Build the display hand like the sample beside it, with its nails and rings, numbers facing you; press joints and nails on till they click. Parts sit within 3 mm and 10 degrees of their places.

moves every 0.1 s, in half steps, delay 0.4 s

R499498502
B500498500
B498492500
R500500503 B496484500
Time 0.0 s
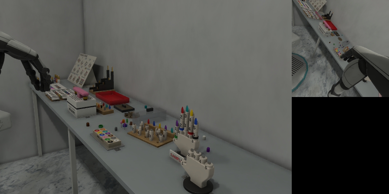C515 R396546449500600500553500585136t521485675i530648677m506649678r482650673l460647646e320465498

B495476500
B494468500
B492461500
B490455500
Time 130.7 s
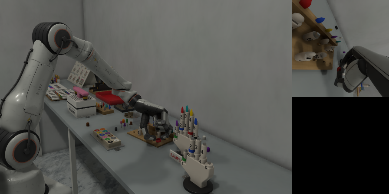C515 R514615503517579441598493519006t524545654i525584657m509562596r486559585l469558577e423506461

R496516492r500499501
R498510496l501500501
R498506499
hold
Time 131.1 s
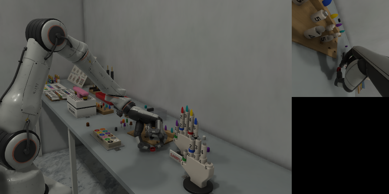C515 R508621494516579441598494519006t524545655i526584657m509562595r486559585l469558577e420504457

hold
hold
Rt500501499i500499499
Rt501500500i500499500
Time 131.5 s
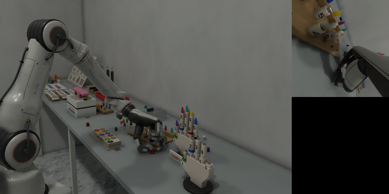C515 R508623494516579440598494518006t524545655i526584657m509562596r486558586l470557578e421504458

Rt500499500i500501500
Rt500498500i500502500
Rt500497500i500503500
Rt500497500i500503500
Rt500493501i499507500m500500503r500500503l500499502
Rm500499506
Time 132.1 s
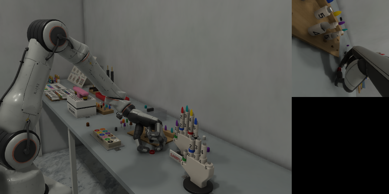C515 R508623494516579440598494518007t523545655i526584657m509562596r486558586l470557578e421504458

Rt501495500i499504500m500500507r500500503l500499502
Rr500500503l500500502
Rm499500503l500500502
Rt502499500r499500503l500500502
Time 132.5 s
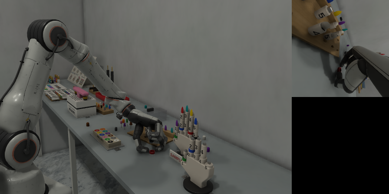C515 R508623494516579440598494518013t523541655i526589657m509562597r486558587l470557578e421504458

R502498497506500502500m500500501l501500502
R503494492519498505500t501500500r500499502l501500502
R505492491531496506500t501501500
R502494491535498507500t500502500r500499501l500499501
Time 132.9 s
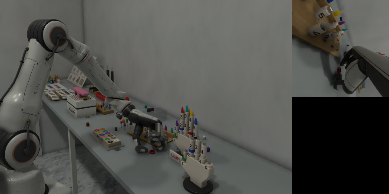C515 R508623494516579440598494518019t524537654i525593657m509562604r486558591l469556581e421504458

R499494494534500506500t500504500
R499494494534500506500
R501494493534500506500
R501496493534500506500
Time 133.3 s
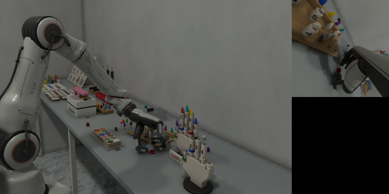C515 R509623493514586451598495519019t525537654i525593657m509562605r486557593l470556584e419501451

R499498494534500506500
R499500494532502504500
R502500494532502504500
R502498494534500506500
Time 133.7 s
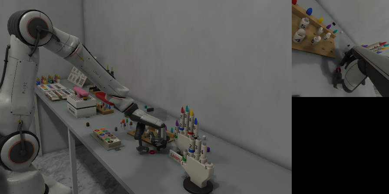C515 R509623493510596474598495518016t525540654i525593657m509562605r486557594l469555584e414498441

R499498494526500505500
hold
hold
hold
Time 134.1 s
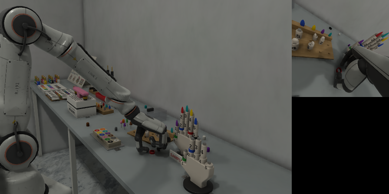C515 R509623494506600498599494516016t525540654i525593657m509562605r486557594l469555584e409497435

hold
hold
R498502499
R498506499501500498500t500501500i500497500
